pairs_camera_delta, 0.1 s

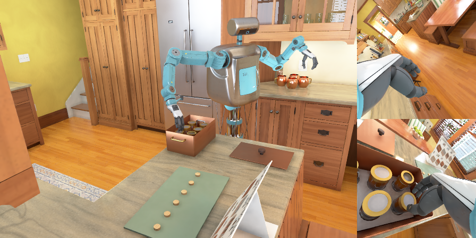R 2 50 1555, 5 93 36, 37 32 -87, 34, tips 15 22 124, 24 71 125, 6 71 125. L 1004 -398 2047, 5 93 36, -74 -20 64, 44, tips 15 -18 124, 24 -76 125, 6 -76 126. Base. Camera 735, -5 -93 -36

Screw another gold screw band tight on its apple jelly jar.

R: position x=+1 y=-1 z=-1 rotation rx=-1.4 ry=-24.1 rz=-9.8 grip=-1 thumb thumb_x=+0 thumb_y=+0 thumb_z=+0 index index_x=+0 index_y=+0 index_z=+0 middle middle_x=+0 middle_y=+0 middle_z=+0 | L: position x=+0 y=+0 z=+0 rotation rx=+0.1 ry=+0.0 rz=-0.1 grip=+1 thumb thumb_x=+0 thumb_y=+0 thumb_z=+0 index index_x=+0 index_y=+0 index_z=+0 | base forward=+0 left=+0 turn_left=+0.0
